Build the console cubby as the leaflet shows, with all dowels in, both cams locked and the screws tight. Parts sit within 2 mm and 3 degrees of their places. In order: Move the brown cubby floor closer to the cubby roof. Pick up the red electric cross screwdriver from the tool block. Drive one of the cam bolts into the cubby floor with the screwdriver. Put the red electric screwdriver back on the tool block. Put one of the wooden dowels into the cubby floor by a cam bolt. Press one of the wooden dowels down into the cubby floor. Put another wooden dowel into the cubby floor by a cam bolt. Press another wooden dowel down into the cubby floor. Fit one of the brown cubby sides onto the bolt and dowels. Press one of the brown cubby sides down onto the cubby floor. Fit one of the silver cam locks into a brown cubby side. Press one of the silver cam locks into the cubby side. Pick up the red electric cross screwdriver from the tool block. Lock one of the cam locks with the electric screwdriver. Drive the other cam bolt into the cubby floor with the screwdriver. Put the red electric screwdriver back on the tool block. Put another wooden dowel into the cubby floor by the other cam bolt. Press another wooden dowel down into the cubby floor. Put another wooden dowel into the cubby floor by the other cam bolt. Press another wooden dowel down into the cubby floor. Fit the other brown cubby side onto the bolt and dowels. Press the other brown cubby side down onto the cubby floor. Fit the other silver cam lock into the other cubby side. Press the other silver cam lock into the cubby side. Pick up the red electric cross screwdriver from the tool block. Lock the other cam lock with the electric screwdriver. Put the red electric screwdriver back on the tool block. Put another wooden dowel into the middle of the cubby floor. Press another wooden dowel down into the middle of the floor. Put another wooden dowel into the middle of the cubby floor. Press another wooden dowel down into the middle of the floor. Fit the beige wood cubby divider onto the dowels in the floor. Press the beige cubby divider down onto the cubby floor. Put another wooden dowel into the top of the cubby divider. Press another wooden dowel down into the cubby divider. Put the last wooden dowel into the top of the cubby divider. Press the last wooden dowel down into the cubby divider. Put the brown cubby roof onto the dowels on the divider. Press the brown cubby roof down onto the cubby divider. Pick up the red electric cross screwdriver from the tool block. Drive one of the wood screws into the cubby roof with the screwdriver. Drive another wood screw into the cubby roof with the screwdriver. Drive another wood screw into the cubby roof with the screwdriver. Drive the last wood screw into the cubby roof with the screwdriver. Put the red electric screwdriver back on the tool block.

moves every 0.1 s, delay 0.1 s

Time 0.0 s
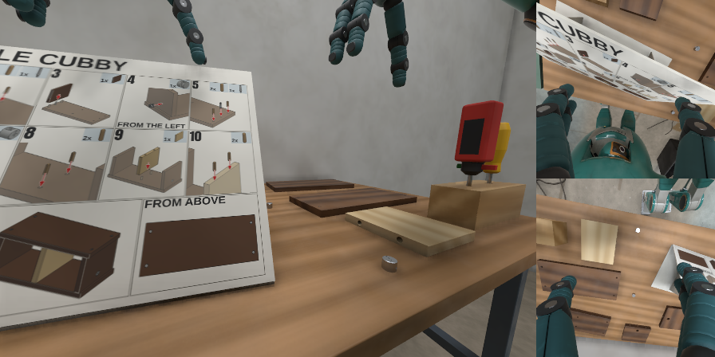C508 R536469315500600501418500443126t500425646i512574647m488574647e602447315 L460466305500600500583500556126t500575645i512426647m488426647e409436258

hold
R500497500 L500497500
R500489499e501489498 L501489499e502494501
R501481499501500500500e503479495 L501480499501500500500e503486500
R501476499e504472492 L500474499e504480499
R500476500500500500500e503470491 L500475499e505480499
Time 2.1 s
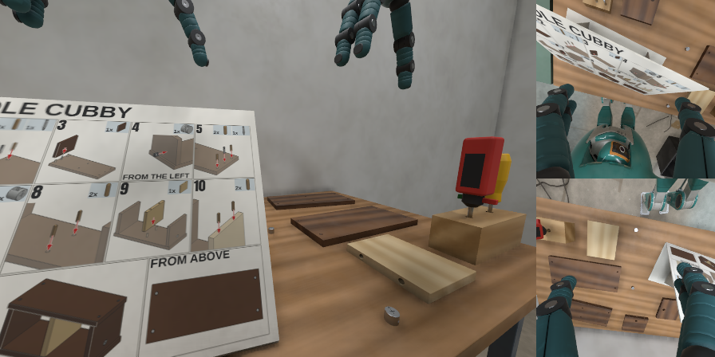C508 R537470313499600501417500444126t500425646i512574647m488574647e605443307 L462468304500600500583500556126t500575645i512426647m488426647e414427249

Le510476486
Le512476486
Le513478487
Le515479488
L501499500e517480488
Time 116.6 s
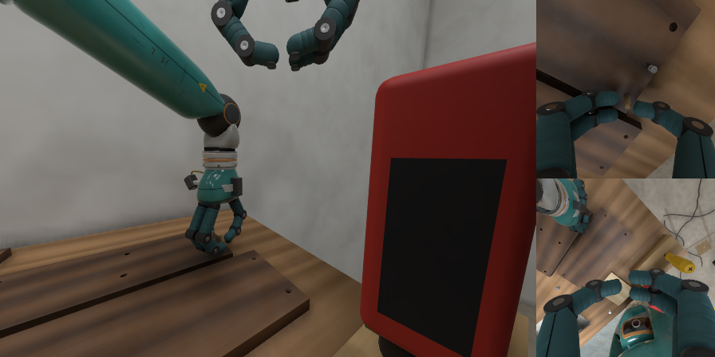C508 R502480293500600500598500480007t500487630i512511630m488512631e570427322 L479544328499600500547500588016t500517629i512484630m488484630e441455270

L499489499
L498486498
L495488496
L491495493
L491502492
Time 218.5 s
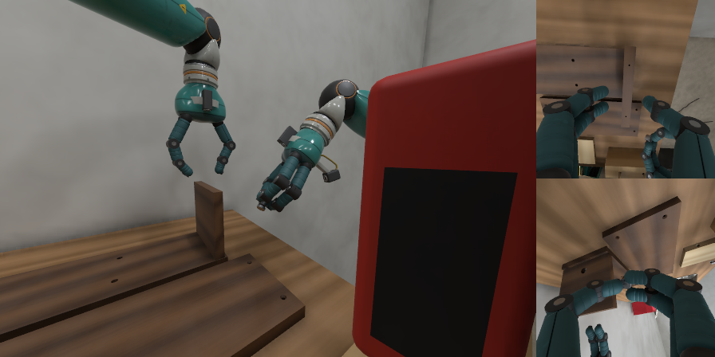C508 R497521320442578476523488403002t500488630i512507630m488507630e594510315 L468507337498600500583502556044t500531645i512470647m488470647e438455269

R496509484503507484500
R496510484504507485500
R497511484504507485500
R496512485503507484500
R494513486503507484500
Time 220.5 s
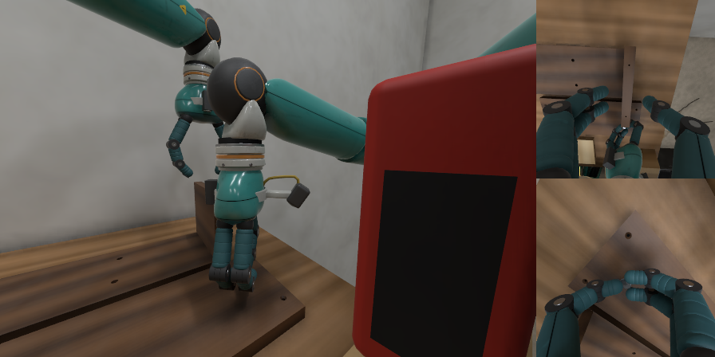C508 R491541305500600500486500401002t500488630i512507630m488507630e558498333 L468508337498600500583501556044t500531645i512470647m488470647e438455269

R500506500
R500504500
R500503500
hold
R500502500
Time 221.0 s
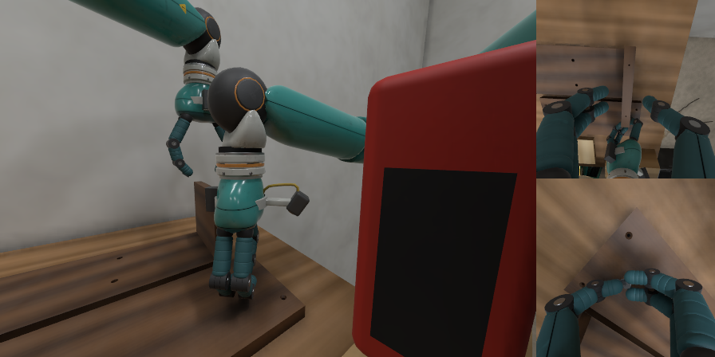C508 R491543306500600500486500401002t500488630i512507630m488507630e559496334 L468507337498600500583501556044t500531645i512470647m488470647e438455269

hold
hold
R501500500
R501499500t500503498
Rt500500498i500502500m500502500
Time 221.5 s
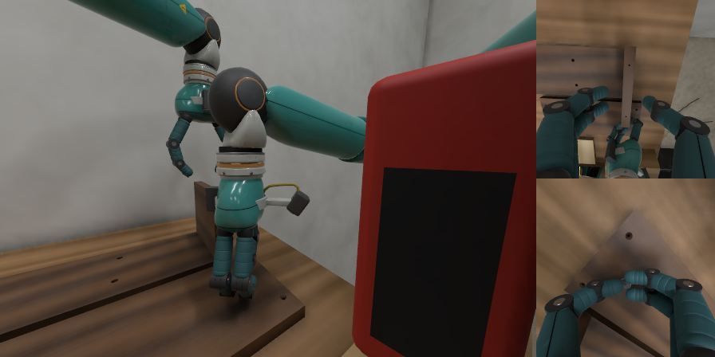C508 R491543306500600500486500401002t500488630i512507630m488507630e559496334 L468508337498600500583501556044t500531645i512470647m488470647e438455269

Rt500495500i500508501m500508501
Rt500491501i500512501m500512501
Rt500492500
Ri500506500m500506500
hold
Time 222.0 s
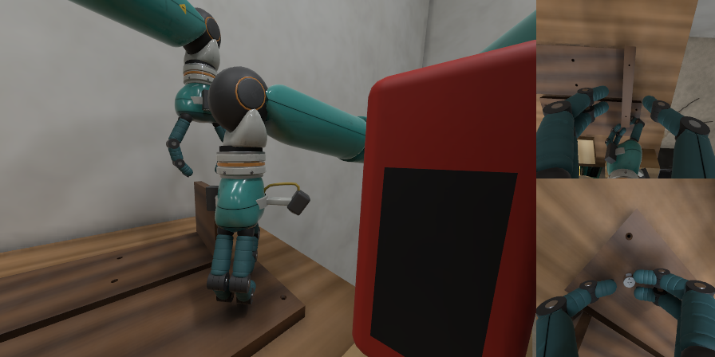C508 R491543306500600500486500401020t500480630i512518631m488518631e559496334 L468508337498600500583501556044t500531645i512470647m488470647e438455269

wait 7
R500501499
R501503499
R501503499
R500503500
hold
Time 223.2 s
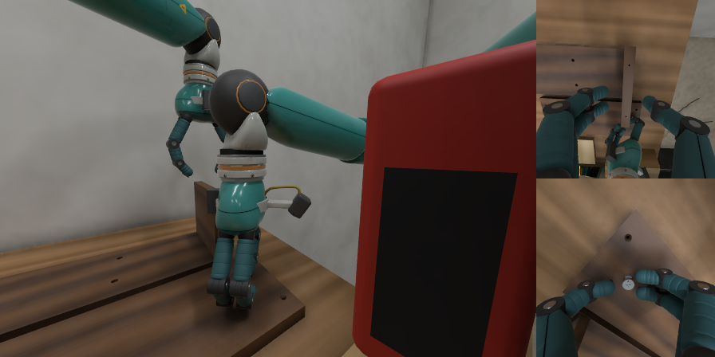C508 R491544305500600500486500401023t500479629i512519631m488520631e559497333 L468508337498600500583501556044t500531645i512470647m488470647e438455269

hold
Rt500506501i500495500m500496500
Rm500495500
Rt500505500i500495500m500495500
Rt500504500i500495500m500495500
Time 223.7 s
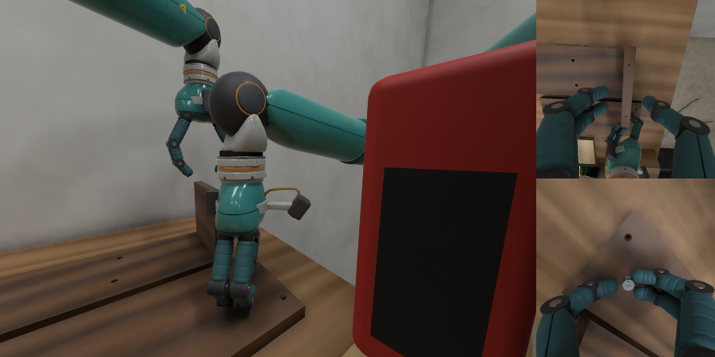C508 R491544305500600500486500401015t500484630i512515631m488516631e559497333 L468508337498600500583501556044t500531645i512470647m488470647e438455269

Ri500495500m500495500
Rt500503500i500495500m500495500
Rt500504500i500494500m500495500
Rt500499500i500494500m500495500
Rt500500499i500499499m500499499
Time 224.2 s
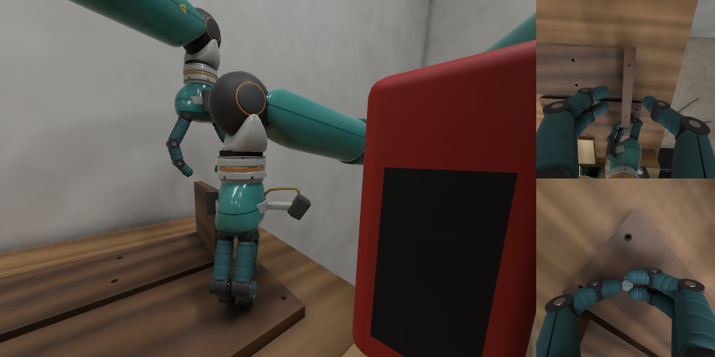C508 R491544305500600500486500401004t500488630i512508631m488510631e559497333 L468508337498600500583501556044t500531645i512470647m488470647e438455269

Rt500502497i500500498m500498498
R500500500m500499498
R500498500t500504498i500499499m500498499
R500495500t500503499i500498500
R500492500m500497499
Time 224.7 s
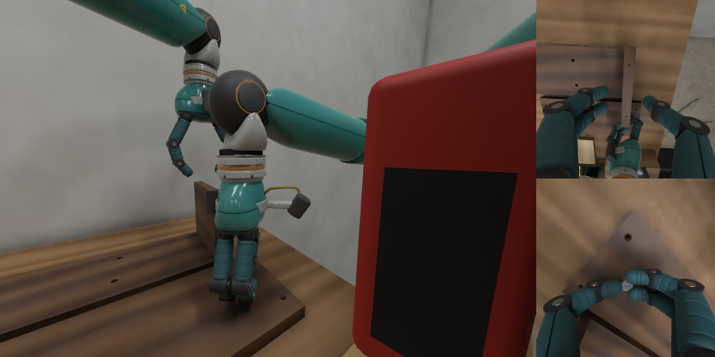C508 R491543305500600500486500401004t500488629i512508630m488510631e559497333 L468508337498600500583501556044t500531645i512470647m488470647e438455269

R500490500
R500489500e499490503
R500489500e499487503
R500493500
R500498500
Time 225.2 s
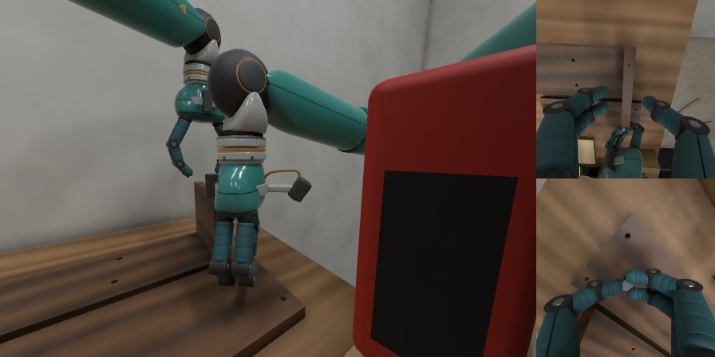C508 R491538305500600500486500401003t500488629i512508631m488509631e558493334 L468508337498600500583501556044t500531645i512470647m488470647e438455269

hold
hold
R500493500 L500499500
R500483501 L500498500
R500470505e499471506 L500497500
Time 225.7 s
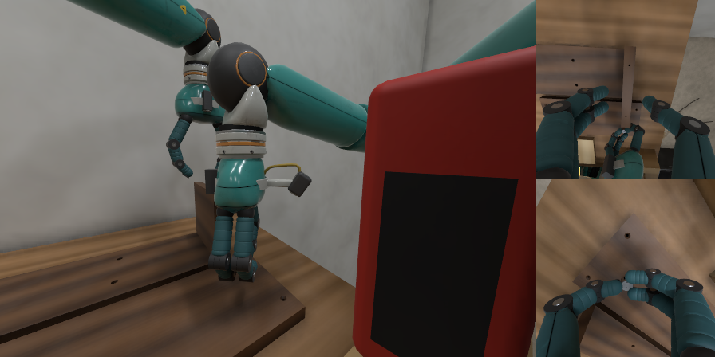C508 R491536305500600500486500401003t500488629i512508631m488509631e558492335 L468508337498600500583502556044t500531645i512470647m488470647e438455269

R499459510e500459507 L500495500
R498453521e504454504 L500493500
R498453530500499501500e510462501 L500492500
R499464533500494508500e526477497 L500491500
R501478532501489517500 L500490500
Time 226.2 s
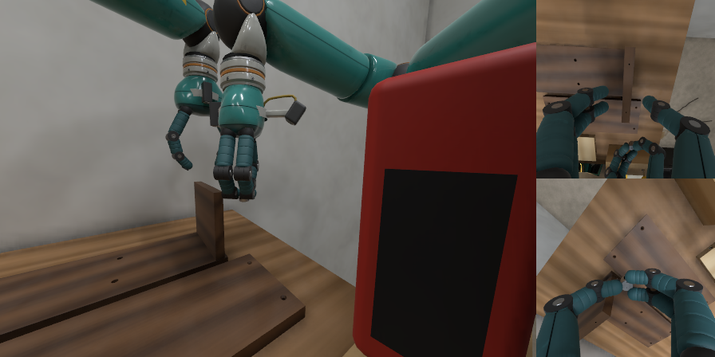C508 R490513315497600500488500401003t500488629i512508631m488509631e560472337 L468504337498600500583501556044t500531645i512470647m488470647e439454269

R502487530501486523500e553499486 L501488500500501500500
R502491529500484526500e555503481 L501489500
R501494529498484526500 L500498500
R501496529497484526500 L499508500
R501496530495484526500 L499512501
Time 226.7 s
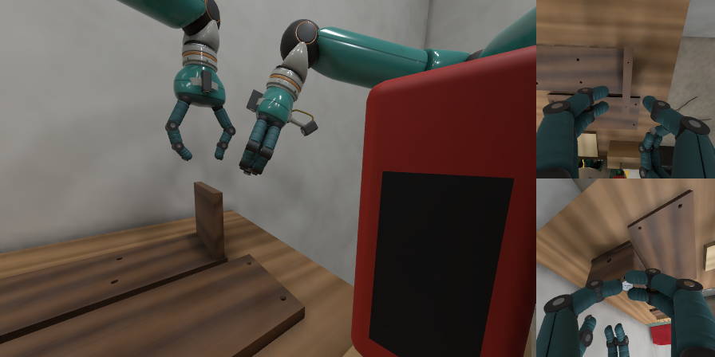C508 R490507331456589492516499401003t500488629i512508631m488509631e586471329 L468501337498600500583501555044t500531645i512470647m488470647e440451269

R501496531494484526500 L499511501
R500497531492484526500 L500509500
R499498529491484525500t500502500i500498499m500497498 L500508500
R499498526490485523500 L500507500
R499498522490487519500e470544508 L500506500
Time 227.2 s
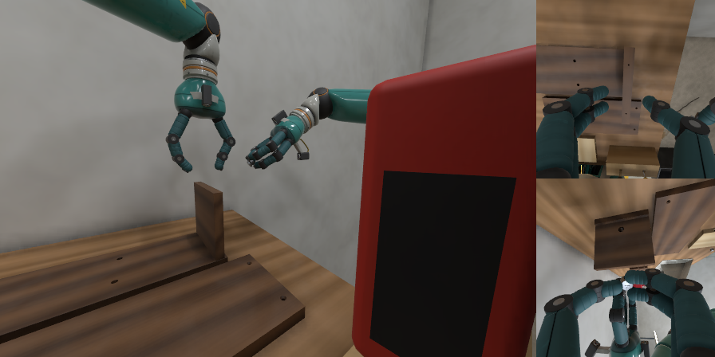C508 R490504347426556463545500411003t500488629i512507631m488509631e593483325 L468506337498600500583501555044t500531645i512470647m488470647e439454269

R498499515493490513500e471534506
R498501508495494508500e480520503 L500502500
R499499503498497504500e491508501 L500500500
hold
hold
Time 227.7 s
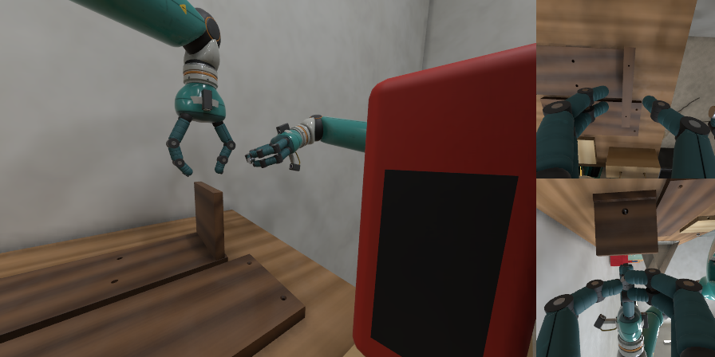C508 R489502353423538448556501417003t500488630i512507631m488509630e581497327 L468507337498600500583501555044t500531645i512470647m488470647e438455269

hold
L501506499500499499500
L503513499
L503518499500500499500
L502520500499500498500
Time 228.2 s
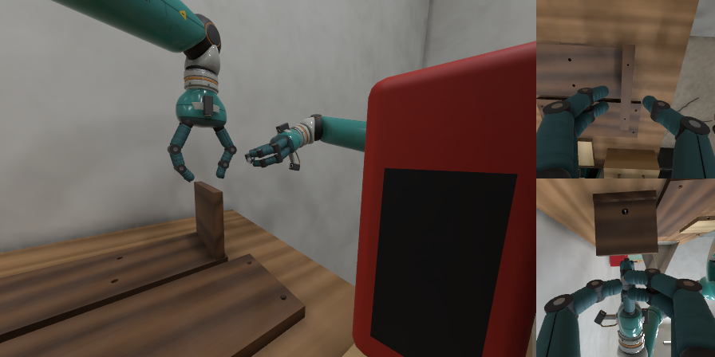C508 R489502353423538448556501417003t500488630i512507631m488509630e581497327 L469511337499600500583501556044t500531645i512470647m488470647e438456269

L500520500
L500519500500500500500
L500517500
L501514500
L500508500
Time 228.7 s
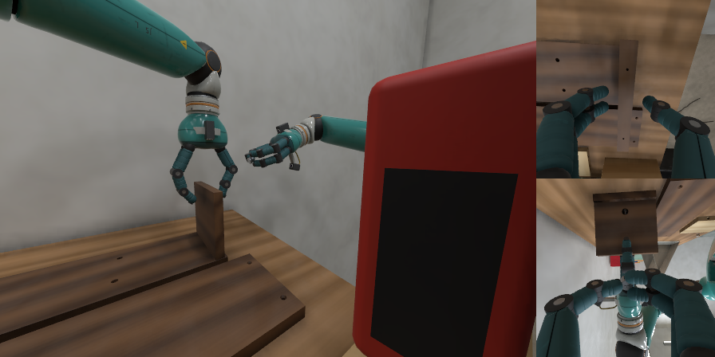C508 R489502353423538448556501417003t500488630i512507631m488509630e581497327 L469521337500600500583500556044t500531645i512470647m488470647e436462270

L500502500
hold
Lt500496500i500505500m500504500
Lt500495500m500505500
Lt500495500i500505500m500505500
Lt500495500i500505500m500505500
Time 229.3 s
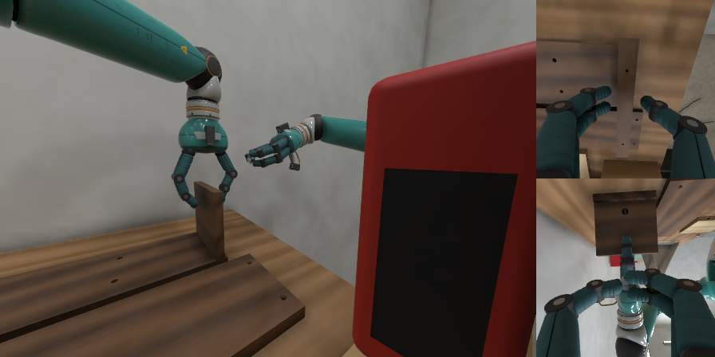C508 R489502353423538448556501417003t500488630i512507631m488509630e581497327 L469522337500600500583500556037t500527645i512474647m488473647e436463270

Lt500495500i500505500m500505500
Lt500495500i500505500m500505500
Lt500495500i500505500m500505500
Lt500495500i500505500m500505500
Lt500495500i500505500m500505500
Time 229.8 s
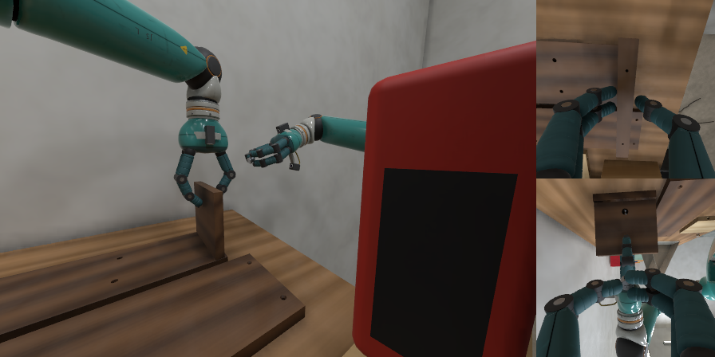C508 R489502353423538448556501417003t500488630i512507631m488509630e581497327 L470522337500600500583500556022t500520645i512481647m488481647e436463270

Lt500495500i500506500m500505500
Lt500495500i500506500m500505500
Lt500495500i500500499m500501500
Lt500494497i500507497m500505498
Lt500480490i500518492m500516493
Lt500470481i500528487m500526487
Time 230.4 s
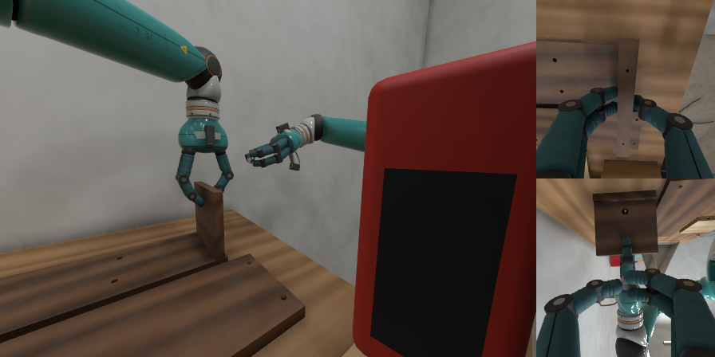C508 R489502353423538448556501417003t500488630i512507631m488509630e581497327 L469522337500600500583500556013t500514646i512484647m488484647e436463270

Lt500467479i500529485m500528486
Li500529485
Lt500468479
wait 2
L498493498502500498500
L495486496503500496500
L491479495504500493500
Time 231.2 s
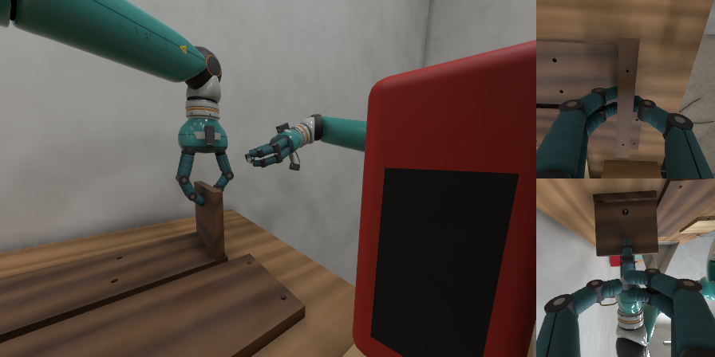C508 R489502353423538448556501417003t500488630i512507631m488509630e581497327 L469521337501600500583499556009t500513644i512486646m488486646e434463269

L489475493505500492500
L487472491506500491500
L487473490506500491500
L486474490506500491500
L486475490506500491500
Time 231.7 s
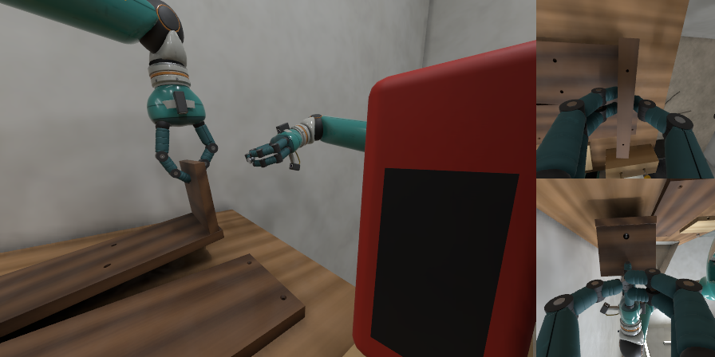C508 R489502353423538448556501417003t500488630i512507631m488509630e581497327 L464508333515598510581482555009t500513644i512486646m488486646e417458263

L485476490506500491500
L485477489505500491500
L487481491504500493500
L490486493503500495500
L495492496502500497500
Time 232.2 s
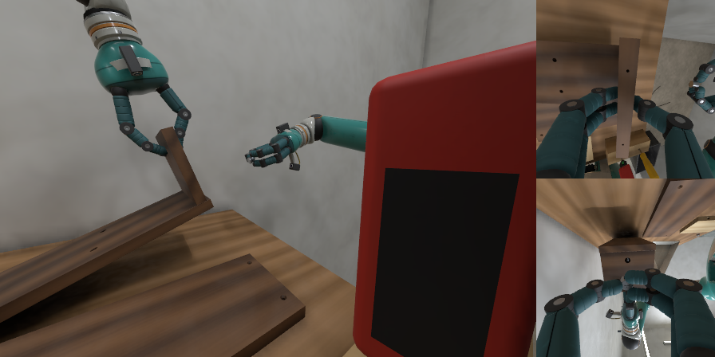C508 R489502353423538448556501417003t500488630i512507631m488509630e581497327 L456496328530593520577464553009t500513644i512486646m488486646e402457253

hold
hold
R495501496e496507499
R489502492500499500500e491513499
R484503488501498501500 L500499500
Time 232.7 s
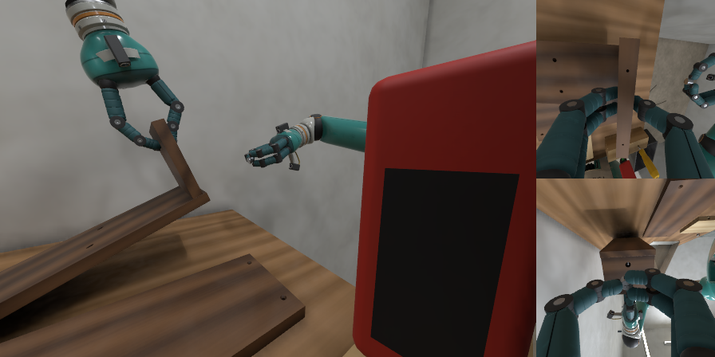C508 R488502352423538448556501417003t500488630i512507631m488509630e580499327 L455495327532592522576461552009t500513644i512486646m488486646e400457251

R481504485501498501500
R479504484501497501500
R478504484501497501500
R478503484501498501500
R479504484501498500500
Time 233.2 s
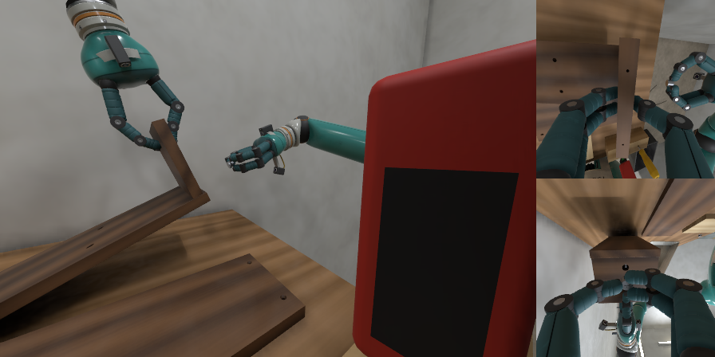C508 R478505344425538445560503420003t500488630i512507631m488509630e574504327 L455494327532592522576461552009t500513644i512486646m488486646e400457251

R479504484501498500500
R479504485502498501500e488503501
R482503487501498501500e490502501
R486503490
R491504493500499500500
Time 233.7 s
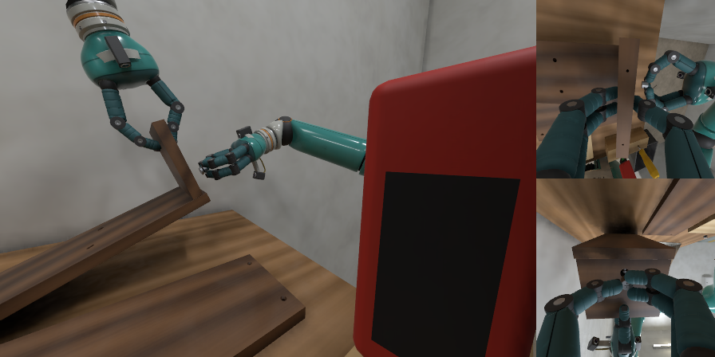C508 R467507336427538443563506423003t500488630i512507631m488509630e568507328 L455495327532592522576461552009t500513644i512486646m488486646e400457251

R493502495
R496502497
hold
hold
hold
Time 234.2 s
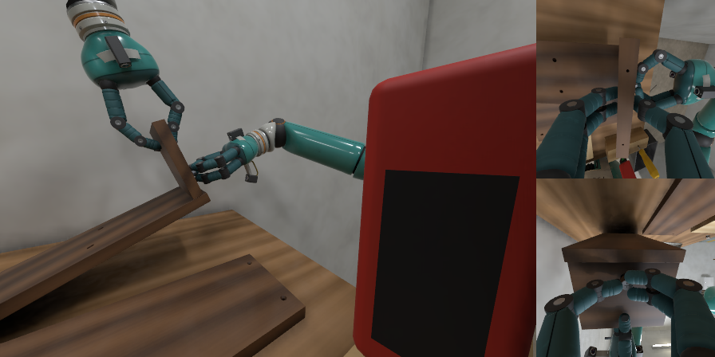C508 R463508334428538442564506423003t500488630i512507631m488509630e565508328 L455495327532592522576461552009t500513644i512486646m488486646e400457251

R501500501
R501500501499500501500
R501500501
R501500501499501501500
hold
R500500500499500500500
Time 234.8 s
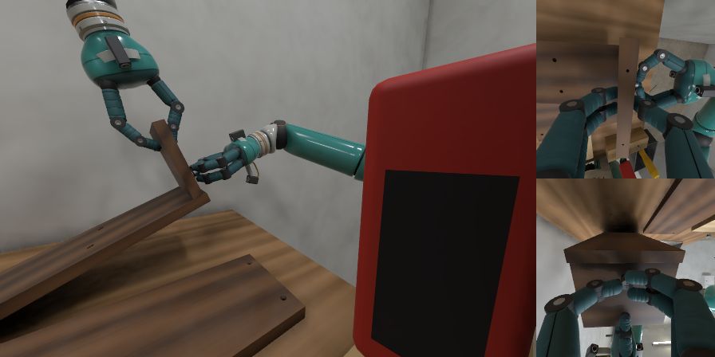C508 R464508335427536443563505423003t500488630i512507631m488509630e566509328 L455495327532592522576461552009t500513644i512486646m488486646e400457251

hold
hold
R499500499500501501500
R498501498501502501500
R498501497
